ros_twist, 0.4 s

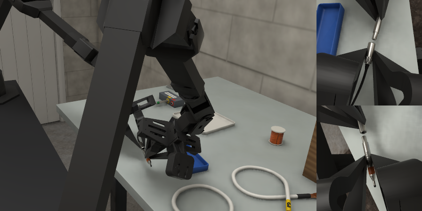R 360 -114 847, -23 57 -79, 88 -23 -42, 8. L 373 -46 845, 17 -57 -81, -93 19 -32, 10. Camera 15 -708 1264, 48 79 -39, 86 -50 5

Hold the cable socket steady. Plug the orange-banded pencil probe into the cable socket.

right_twist: {linear: {x: 0.004, y: 0.004, z: 0.001}, angular: {x: 0.00, y: 0.00, z: 0.01}}
right_gripper: {position: 0.000}
left_twist: {linear: {x: 0.000, y: 0.000, z: 0.000}, angular: {x: 0.00, y: 0.00, z: 0.00}}
left_gripper: {position: 0.000}
